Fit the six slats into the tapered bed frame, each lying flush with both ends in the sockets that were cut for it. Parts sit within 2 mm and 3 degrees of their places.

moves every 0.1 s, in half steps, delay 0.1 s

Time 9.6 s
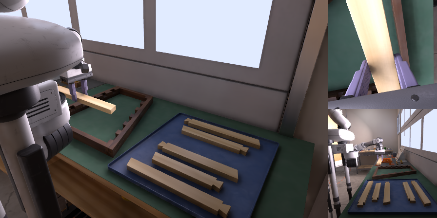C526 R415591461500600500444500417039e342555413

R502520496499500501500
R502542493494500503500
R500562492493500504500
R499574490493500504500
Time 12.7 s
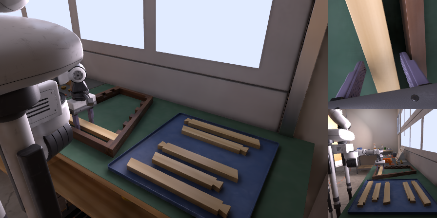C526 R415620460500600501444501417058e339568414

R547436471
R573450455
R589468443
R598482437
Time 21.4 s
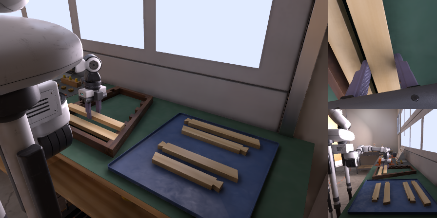C526 R422619474495600492556509582039e350557429

R503504511
R507504513
R507506510503500497500
R504508504506500494500
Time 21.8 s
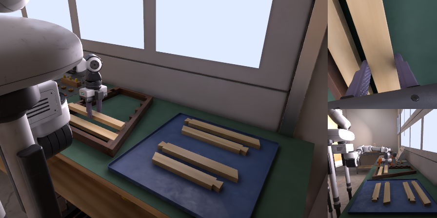C526 R422619476495600492556509582039e351558430

R500510500510500493500
R500512497512500492500
R499512499509500495500
R500510500503500497519
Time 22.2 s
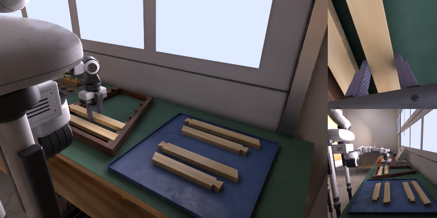C526 R422622476500600500556500583039e348560427

R500510500
R500506500500500500500
hold
hold
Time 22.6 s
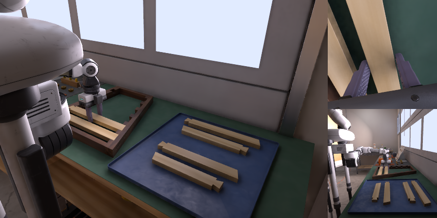C526 R422623476500600500556500583057e347561427

hold
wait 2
R500476500
R504452499500504500500
R526440495500522500500
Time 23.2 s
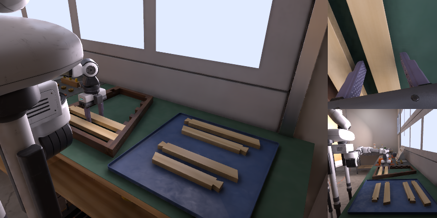C526 R422620476500600500556500583058e348558426

R554440493500544500500
R581454489500560500500
R599470486500568500500
R608482486500570500500
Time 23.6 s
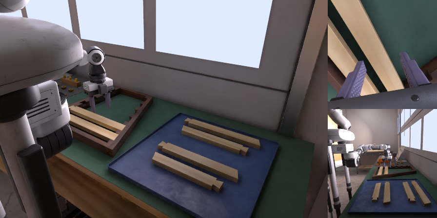C526 R436609474500600501581499559058e357555436

R609488484500570500500e577506576
R609492484500570500500e583510573
R611494483500570500500e592510567
R609496484500570500500
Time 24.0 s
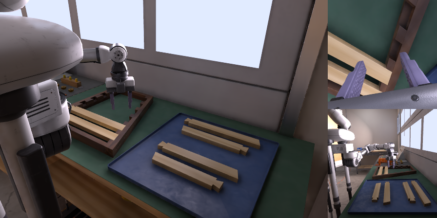C526 R459606471500600500600500510058e375556452

R609496484500570500500
R609498484500570500500
R611500483501570499500
R611502483500570497500
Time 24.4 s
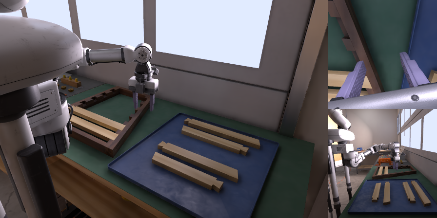C526 R483605468499600501591501458058e397558462

R609502484499570499500
R609502484500570500500
R611504483501570499500
R609506484501572499500
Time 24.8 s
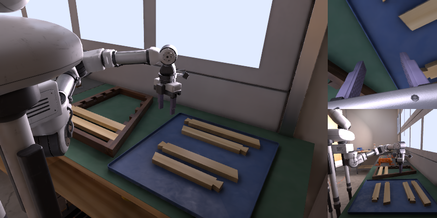C526 R507606464500600500558500418058e421560466

R608508483500572500500
R609510484500570500500
R609512484499570499500
R609518484500570497500
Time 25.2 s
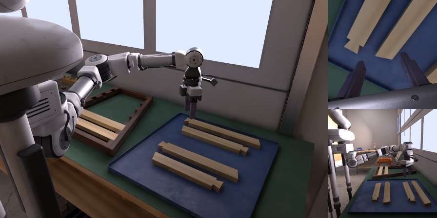C526 R531607461500600500508500400058e445564463

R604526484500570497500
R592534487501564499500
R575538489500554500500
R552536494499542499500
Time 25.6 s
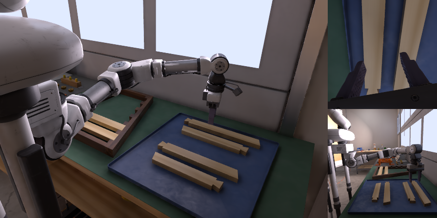C526 R552613458501600500460500408058e465568455

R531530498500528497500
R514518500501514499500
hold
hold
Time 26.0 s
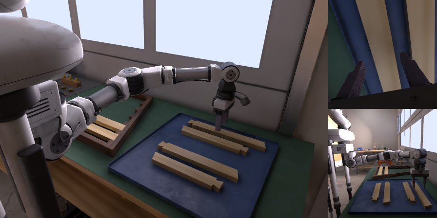C526 R558618457501600500444500417058e469571454

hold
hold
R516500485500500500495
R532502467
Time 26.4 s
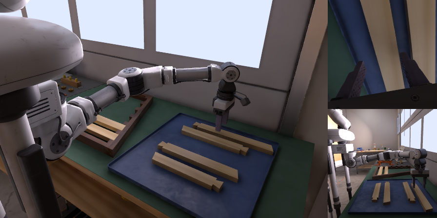C526 R558618457501600500444500417058e470571453

R539506457
R536508463
R522510477
R509514492
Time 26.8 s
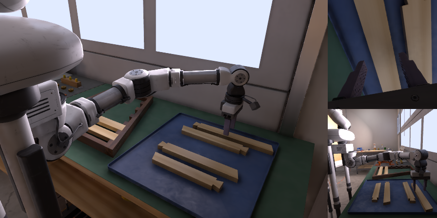C526 R566619449501600500444500417053e477571448

R500518500
R499520501
R499518501
R500516500
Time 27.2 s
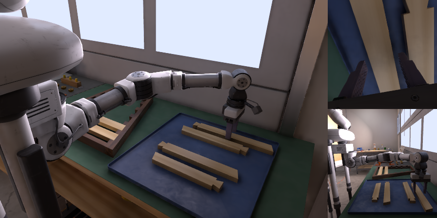C526 R566623449501600500444500417053e476573448

R500510500
R500506500
hold
R500502500500500500474
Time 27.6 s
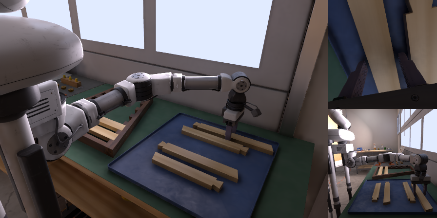C526 R566625449501600500444500417053e476574449

hold
R500502500
hold
hold
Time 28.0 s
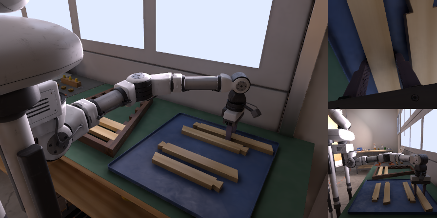C526 R566625449501600500444500417039e476574449

hold
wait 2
R500476500
R497448500
R484420504
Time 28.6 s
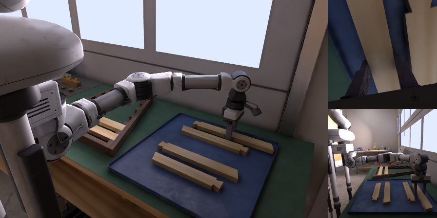C526 R566620449501600500444500417039e476572448

R464408512
R433416525e437466535
R403434534
R386458540
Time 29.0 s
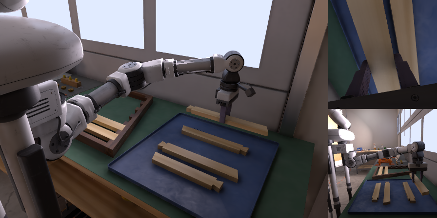C526 R553604453502600500444501417039e464564455

R380474539
R377484539e376488541
R376488541e372474528
R374492542e372478519
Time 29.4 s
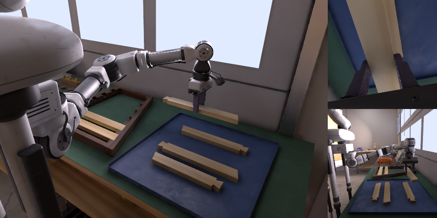C526 R527599461502600500444501417039e438560464

R374494542
R376498541
R376498541
R376498541
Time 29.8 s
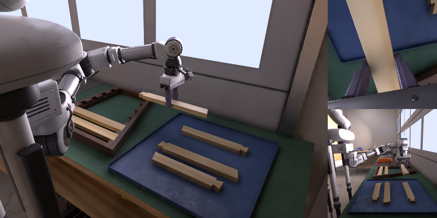C526 R500599470501600500444501417039e412560465

R376498541500500500500e378486473
R376500541e379484463
R375500539e391496460
R376502541e399514461
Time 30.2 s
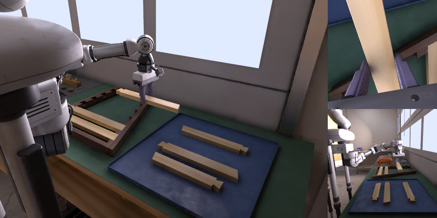C526 R473599478501600501444501417039e387559458

R376502541e404500451
R377502539e411484441
R379500538
R390502535
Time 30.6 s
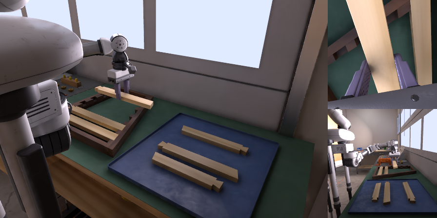C526 R446599487501600501444501417039e367558447

R406502532
R429502524
R450502517
R474500508
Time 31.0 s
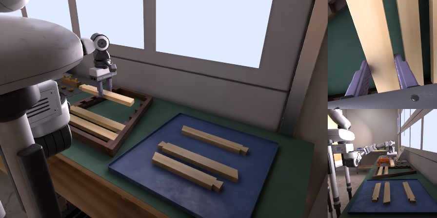C526 R430600492501600501444501417039e358561440

R491500503
hold
hold
R500520494496500501500
R499542490491500505500e503492500
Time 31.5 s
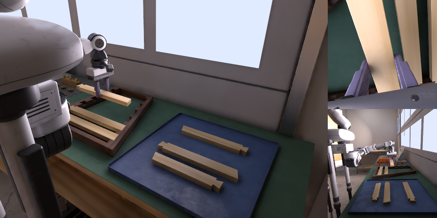C526 R429600492501600501444501417039e358562440

R499562490490500507500e507486502
R499570490490500507500e507502507
R500562494493500504500
R500544497
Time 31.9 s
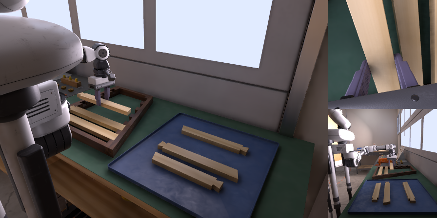C526 R428614490496600493444492417039e359562441

R500522500
R500508500
R500504503
R500502506
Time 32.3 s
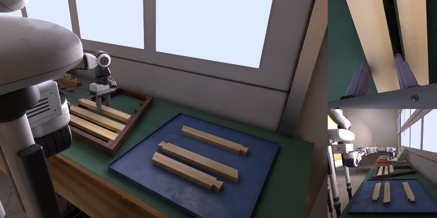C526 R428618490495600493444491417039e359564442

R503502511
R507504513
R507506510503500497500
R504508504507500496500
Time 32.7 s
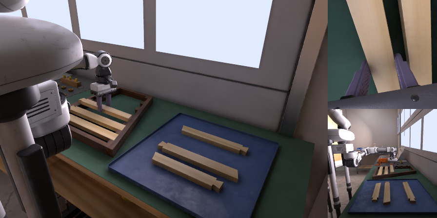C526 R429619492495600492444491418039e360564443

R500510500510500493500
R501512499513500490500
R501514499
R501512499503500497519
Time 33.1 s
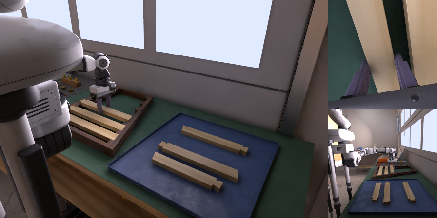C526 R429621492501600500444500417039e356567440

R501508499
R501506499
hold
hold
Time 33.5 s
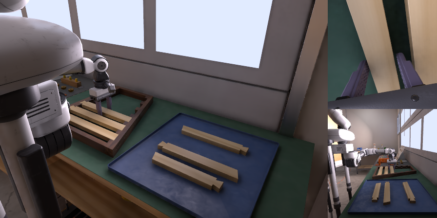C526 R429623492501600500444501417058e356568440

hold
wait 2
R500476500
R503452497
R523438481
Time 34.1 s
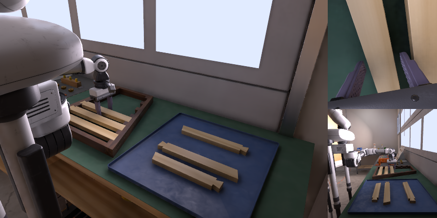C526 R429620492501600500444501417058e356565439

R546438462
R571450441
R585468427
R594482422
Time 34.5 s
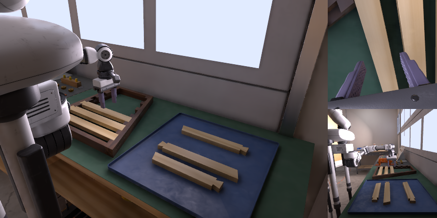C526 R441608482501600501444501417058e362558442

R595488420
R595492420
R594494419
R594496419e577496546
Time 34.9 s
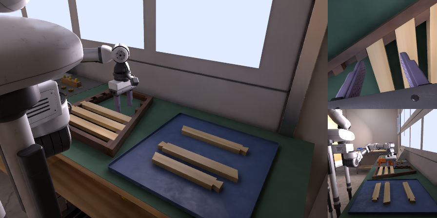C526 R461606465501600500444501417058e375552450

R595498420e588506549
R597502422e595496542
R595502420e604502539
R595504420e614514538
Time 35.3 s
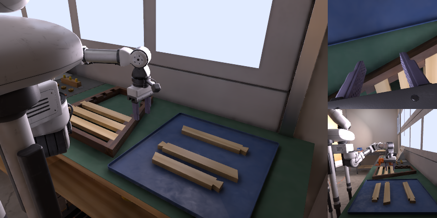C526 R482605448501600500444501417058e396552459

R595508420e617506527
R595510420
R594510419e622492503
R593516420e627524503
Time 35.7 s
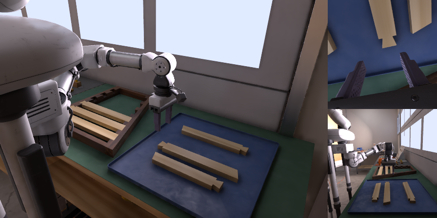C526 R503607431501600500444500417058e422551463

R592526423e625532497
R582536433
R567538442
R545538460
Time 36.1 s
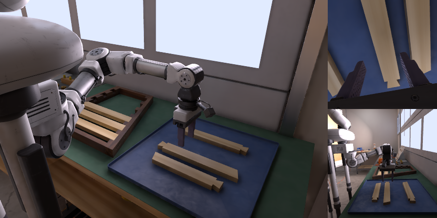C526 R522613415500600500444500417058e446556461

R527532477
R513518490
hold
R500500500
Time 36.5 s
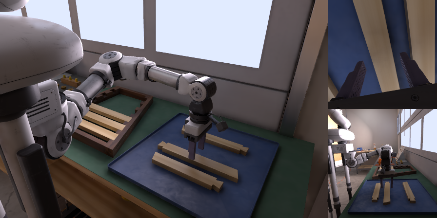C526 R527618411501600500444500417058e451558459

hold
R500504500
R499520501
R499538501
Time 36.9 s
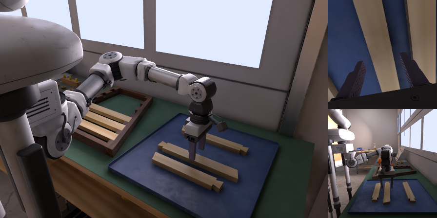C526 R527620411501600500444500417058e451559460

R500536500
R501524499
hold
hold
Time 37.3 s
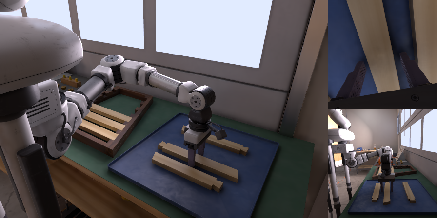C526 R527626411501600500444500417058e452561460

hold
R499500501500500500469
R499502501
hold
hold
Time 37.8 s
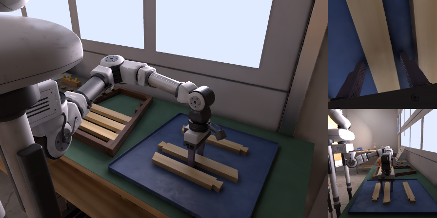C526 R527626411501600500444500417058e451561460

hold
hold
hold
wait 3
R500478500
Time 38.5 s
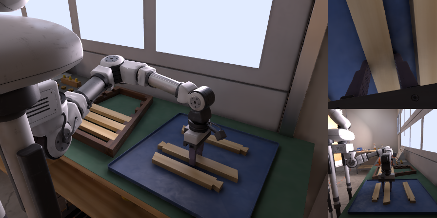C526 R527626411501600500444500417039e451561460

R500452503
R490428512
R478418526
R456424550
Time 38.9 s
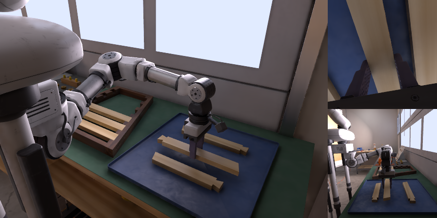C526 R525615413501600500444500417039e447555460

R436440569
R424460580
R421474586
R420486587
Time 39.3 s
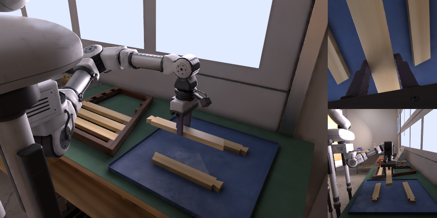C526 R511603428502600500444500417039e426553463

R420490587
R419494588e398526500
R419494588
R419496588
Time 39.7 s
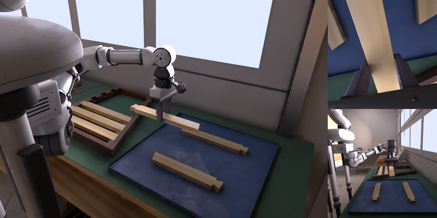C526 R494602446501600499444500417039e403558463

R420496587
R420498587e417494471
R420500587e422488467
R420500587e434500471
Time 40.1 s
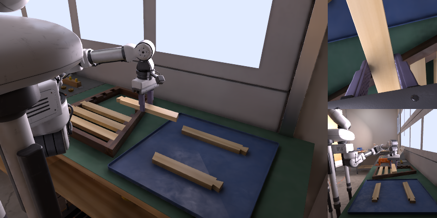C526 R476601465501600500444500417039e386559458

R420502587
R419502588
R419502586e455498473
R420502587e463484472
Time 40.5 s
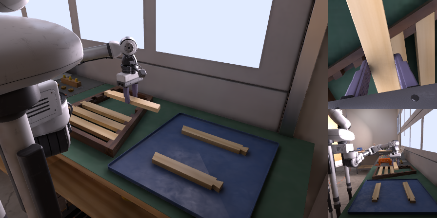C526 R458601484501600500444501417039e374561453

R421502586e471490478
R427504577
R437504568
R453502553
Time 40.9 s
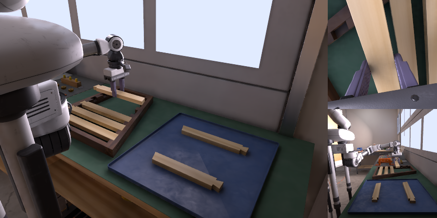C526 R442602502501600500444501417039e370561450

R469500535
R484500518
hold
hold
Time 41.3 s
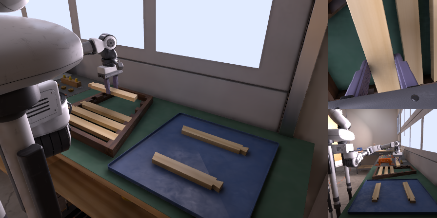C526 R436602508501600500444501417039e369562450

hold
R502516493496500501500
R500536489493500504500
R499554490490500507500
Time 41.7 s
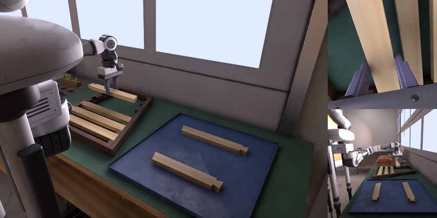C526 R436606507500600498444498417039e370563450

R499560493490500507500
R499554496493500504500
R500538497
R500520497
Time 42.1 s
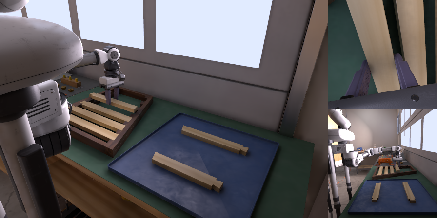C526 R436617506497600493444492417039e370568452

R499508499
R497506503
R498506507
R503504511
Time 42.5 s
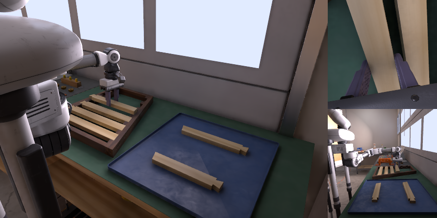C526 R435618506496600493444492417039e371568452

R507504513
R508506509501500499500
R504508504506500494500
R503510500512500492500
